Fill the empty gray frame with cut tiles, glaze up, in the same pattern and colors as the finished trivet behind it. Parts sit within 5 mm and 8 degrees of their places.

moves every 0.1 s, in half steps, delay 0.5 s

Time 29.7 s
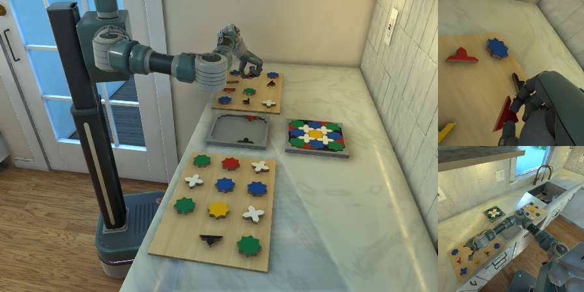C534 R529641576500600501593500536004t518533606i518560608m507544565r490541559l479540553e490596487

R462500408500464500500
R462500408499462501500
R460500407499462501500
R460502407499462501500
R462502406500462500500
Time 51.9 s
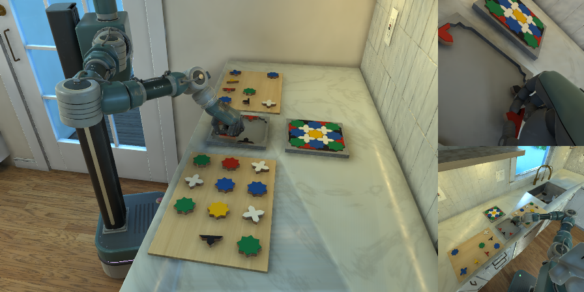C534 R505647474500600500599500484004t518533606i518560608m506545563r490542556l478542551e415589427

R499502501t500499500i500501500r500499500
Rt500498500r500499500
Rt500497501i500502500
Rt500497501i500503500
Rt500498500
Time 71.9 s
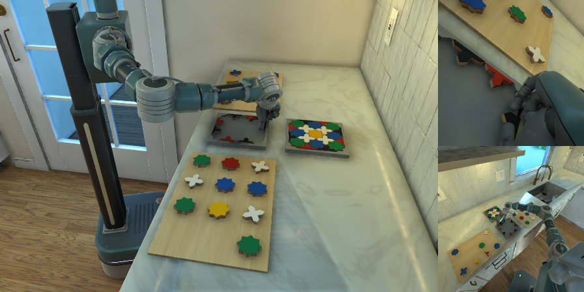C534 R534649495501600500520500598009t518530606i518564608m506544574r490541565l478540558e456594441

R467486578500446500500e546496539
R466492582500444500500e550494546
R464496584500444500500
R466498585500444500500
R466498582500444500500
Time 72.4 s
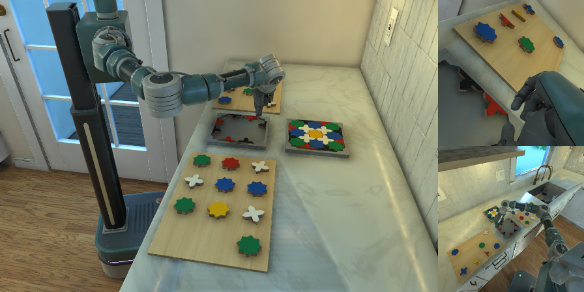C534 R530640506500600500495500600010t518529606i517565608m506544574r490540566l478539559e461593444

R466500582500444500500
R466500582501444501500
R467500584500444503500e546500580
R467502584500444500500e544498586
R466504585500444500500e540498590
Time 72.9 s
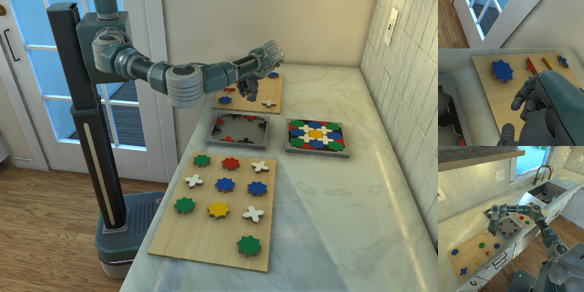C534 R522639528500600500446500584010t518529606i517565608m506544574r490540566l478539559e473593456

R467508581500446500500
R471512571500452500500
R474514561500460500500
R479518546500468500500
R486516533500478497500
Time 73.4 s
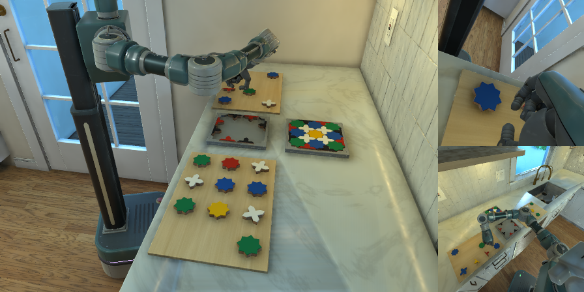C534 R513639550500600501411499546010t518529606i517565608m506544574r490540566l478539559e486593476

R492514517501488499500
R495510506500496500500
R497506500
hold
R497500503
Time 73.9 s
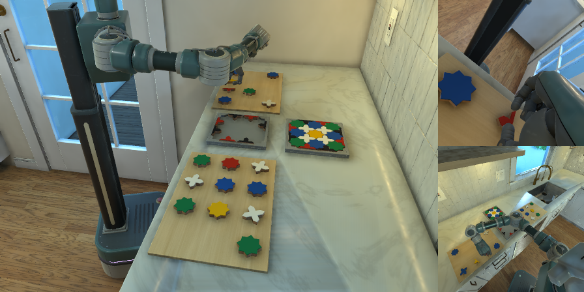C534 R507643566499600501401499510010t518529606i517565608m506544574r490540566l478539559e492595496

hold
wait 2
R496512499
R497524497e498504496
R497526497
R497520500t500502501i501497500
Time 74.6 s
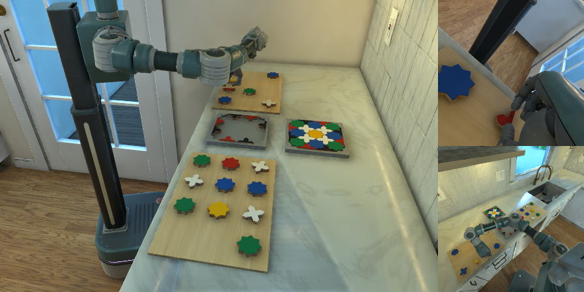C534 R506645567500600501400499507010t518529606i517565608m506544574r490540566l478539559e493596499

R496514502t500505501i501495500
R497508503i501495499
Ri500494500
Rt500498499i500499499
R497500500t500500498i500497498m500500499r500500499l501500499
Rt500503497i501496497m500500497r500500497l501500497
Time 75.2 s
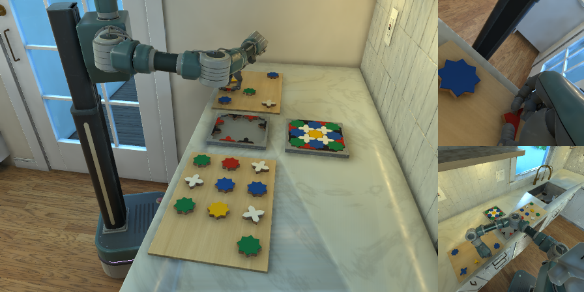C534 R506650566500600501400499507010t518529606i518565608m506544574r490540566l478539559e492598498

Rt500505498i501495498
Rm500500497r500500497
Rt500505498i501494498m500500497r500500497l501500498
R497490503m500500497l501500498
R499480499500502500500t501506498m500500497r500500497l500500498
